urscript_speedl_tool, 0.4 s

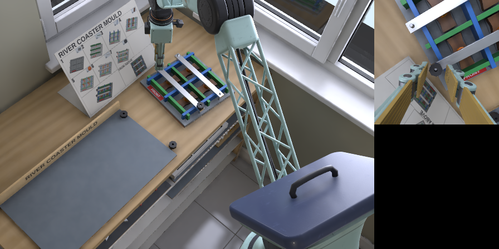R 8 1390 1244, 0 100 0, 9 0 -100, 41. Camera 2289, 8 83 56, 100 -9 0

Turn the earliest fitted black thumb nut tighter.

speedl(in_tool([0.052, 0.076, -0.060, 0.01, -0.01, -1.20]), a=5)
rq_move(196)
